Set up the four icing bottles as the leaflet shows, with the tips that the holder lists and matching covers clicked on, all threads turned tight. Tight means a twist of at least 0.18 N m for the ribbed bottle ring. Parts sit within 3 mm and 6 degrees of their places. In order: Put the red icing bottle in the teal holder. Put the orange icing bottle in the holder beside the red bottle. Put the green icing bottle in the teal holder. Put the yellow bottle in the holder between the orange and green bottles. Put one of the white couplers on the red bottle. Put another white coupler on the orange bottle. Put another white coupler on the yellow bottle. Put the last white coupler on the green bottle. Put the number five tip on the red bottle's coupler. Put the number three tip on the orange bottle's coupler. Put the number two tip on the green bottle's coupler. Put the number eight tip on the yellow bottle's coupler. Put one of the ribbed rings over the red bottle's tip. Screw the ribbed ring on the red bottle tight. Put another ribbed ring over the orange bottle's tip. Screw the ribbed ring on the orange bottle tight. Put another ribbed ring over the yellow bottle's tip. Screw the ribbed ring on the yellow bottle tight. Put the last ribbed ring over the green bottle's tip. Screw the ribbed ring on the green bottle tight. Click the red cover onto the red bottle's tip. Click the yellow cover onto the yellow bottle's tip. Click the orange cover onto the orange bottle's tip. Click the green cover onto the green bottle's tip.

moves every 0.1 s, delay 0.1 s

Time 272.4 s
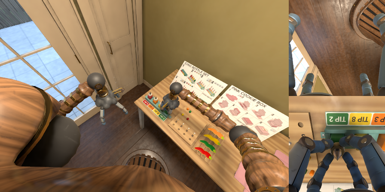C556 R554710355500600499502501600033t500475680i527495679m505528679r474501678e626642280 L445670333500600499596500472195t500610679i610500679m500390679r390500679e365638280

R501489499t500494499m496502500
R501480498t500498500i501503501r498500501
R502473497t500501501e506490506
R509473496m499499500
R518477494t500501500
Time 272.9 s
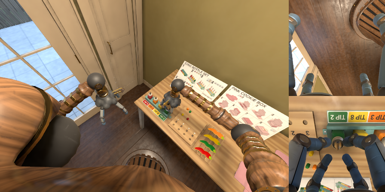C556 R555700354500600500503500600043t500469679i532500679m501531679r469501679e628640281 L445670333500600499596500472195t500610679i610500679m500390679r390500679e365638280

R529488490r500499500
R539500486e522498474
R543512484500500501500e523499468
R544520485
R543525485
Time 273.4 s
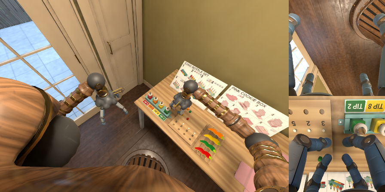C556 R573699348499600500503500600041t500469679i531500679m501531679r469500679e638638270 L445670333500600499596500472195t500610679i610500679m500390679r390500679e364638280

R542527485
R541528486e512500470
R538527487500501500500e510499474
R530525489e506501480
R521523492
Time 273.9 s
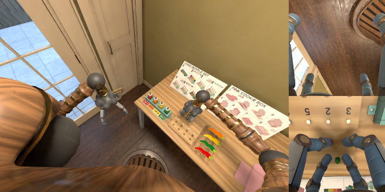C556 R596715342499600500504500600041t500469679i531500679m501531679r469500679e646639251 L445670334500600499596500472195t500610679i610500679m500390679r390500679e364638280

R512517496
R505511497
R500505499
R499501499
hold
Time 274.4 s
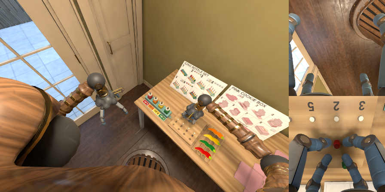C556 R600722340499600500504500600041t500469679i531500679m501531679r469500679e646640247 L445670334500600499596500472195t500610679i610500679m500390679r390500679e364638280

hold
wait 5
R499502499
R499505499
R499509499501500499500
R500512499
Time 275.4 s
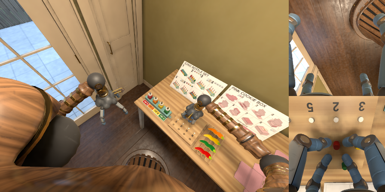C556 R600723340499600500504500600041t500469679i531500679m501531679r469500679e645641247 L445670334500600499596500472195t500610679i610500679m500390679r390500679e364638280

R500510499
R500506499
hold
R500500499
hold
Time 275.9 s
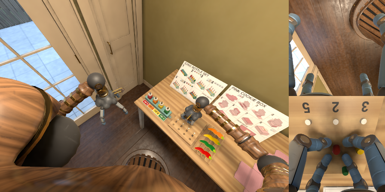C556 R600728340500600500504500600041t500469679i531500679m501531679r469500679e644643246 L445670334500600499596500472195t500610679i610500679m500390679r390500679e364638280

hold
Rt500505500i494500500m499495500r505500500
R501499498
Rt500505500i494500500m500495500r505500500
Rt500505500i494500500m500494500r506500500
R500500499t500505500i494500500m500494500r505500500
R500500499500501500500t500505500i494500500m500494500r506500500
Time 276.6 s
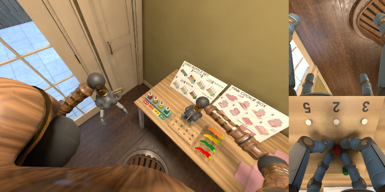C556 R600728340500600500504500600028t500476679i524500680m500524679r475500679e644643246 L445670334500600499596500472195t500610679i610500679m500390679r390500679e364638280

Rt500505500i493500500m500494500r506500500
Rt500505500i494500500m500494500r506500500
Rt500505500i493500499m500494499r506500499
Rt500505500i495500499m500493499r504500499
Rt500505497i490500495m500491495r509500495
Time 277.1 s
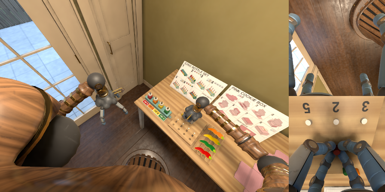C556 R600728340500600500505500600015t500483680i517500680m500518680r482500680e644643246 L445670334500600499596500472195t500610679i610500679m500390679r390500679e364638280

R500499499t500514490i477500485m500478486r522500486
R500496499t500522484i466500475m500467475r534500476
R499490500500499500500t500524483i464500473m500465474r535501474
R496482502t500523485i465500474m500466475r535501475
R491476505e503493513
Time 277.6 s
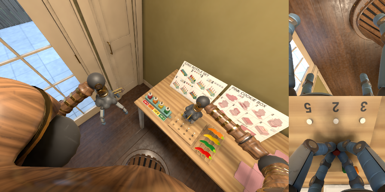C556 R599725340500600500504500600011t500484678i514500679m500515678r483499678e644642246 L445670334500600499596500472195t500610679i610500679m500390679r390500679e364638280

R482473511e500493522
R474472517e494495530
R467473520
R465474522
R464475522
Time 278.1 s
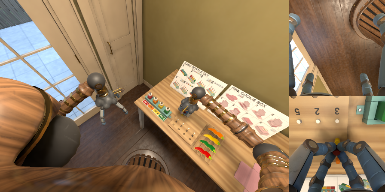C556 R586710349500600500504500600011t500484678i514500679m500515678r483499678e643639258 L445670334500600499596500472195t500610679i610500679m500390679r390500679e364638280

R464475522e485492540
R465474522
R465475523
R463481524
R461487524e474490539
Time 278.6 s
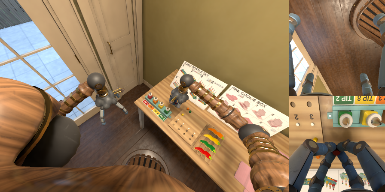C556 R566696362500600500504500600011t500484678i514500679m500515678r483499678e633635280 L445670333500600499596500472195t500610679i610500679m500390679r390500679e364638280

R460492525e472490538
R460495526e469491536
R460498526e467492533
R460498526e465491532
R460498525e464489530
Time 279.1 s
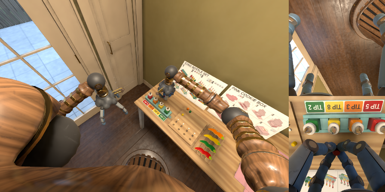C556 R543693377501600499504501600011t500484678i514500679m500515678r483499678e617630300 L445670333500600499596500472195t500610679i610500679m500390679r390500679e365638280

R460498525e463488528
R462498525e462488526
R465499524e463488523
R471503519
R480507513
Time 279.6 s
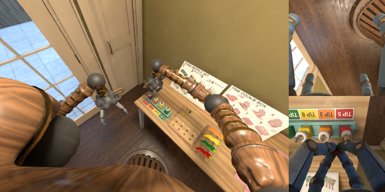C556 R521693391501600499504501600011t500484678i514500679m500515678r483499678e596624315 L445670333500600499596500472195t500610679i610500679m500390679r390500679e365638280

R490509507
R498508502
R501505499
hold
R501499499
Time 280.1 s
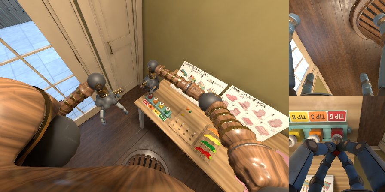C556 R517697394500600500504500600011t500484678i514500679m500515678r483499678e589623318 L445670333500600499596500472195t500610679i610500679m500390679r390500679e365638280

hold
Ri466499474m501467475
R500501498
R499503498
R499504498
R500504499
